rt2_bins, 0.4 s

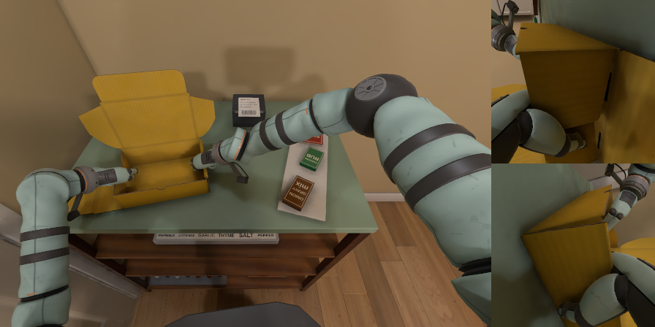R 561 58 19, 51 8 -86, -5 100 6, 4, tips 10 30 104, 19 46 103, 4 48 104. L 549 280 33, 73 10 -68, -14 99 0, 0, tips 11 -35 104, 18 -45 105, 7 -45 104. Base. Camera 124 -9 535, 64 -9 -76, -12 -99 1

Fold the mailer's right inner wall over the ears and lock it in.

0 131 98 128 127 128 121 255 128 128 128 128 128 128 128 128 128 137 98 128 128 128 121 255 128 129 129 129 127 129 128 128 128 128 128 128
